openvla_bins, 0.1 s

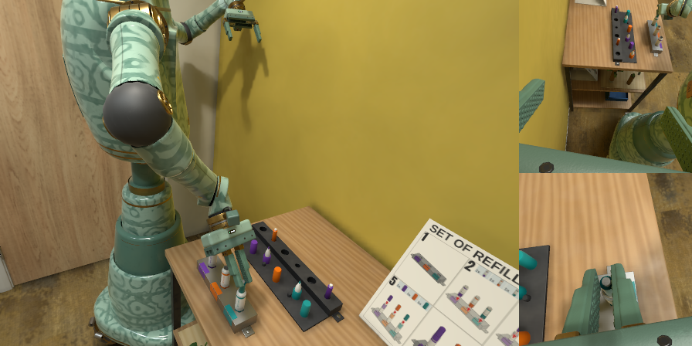R -37 236 648, 34 93 -15, -77 19 -60, 12. L -57 -526 1136, 25 92 -29, -91 12 -40, 110. Base. Camera 636, 12 -88 -46

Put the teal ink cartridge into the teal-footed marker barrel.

127 131 129 128 129 129 23 128 128 128 128 128 128 255 128 128 128
